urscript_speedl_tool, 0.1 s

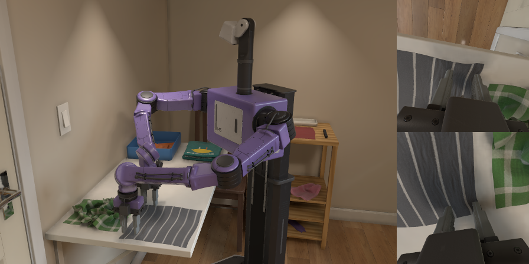R -197 718 1306, 0 100 0, -98 0 20, 35. L -242 718 1115, 0 100 0, -98 0 20, 35. Base. Camera 1526, 0 31 95, 100 0 0

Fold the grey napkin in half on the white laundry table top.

speedl(in_tool([0.004, -0.005, -0.005, -0.03, -0.02, 0.00]), a=5) # right
rq_move(131) # right
speedl(in_tool([-0.007, -0.003, -0.003, 0.00, 0.00, 0.00]), a=5) # left
rq_move(130) # left
set_base([0.000, 0.000, 0.00])
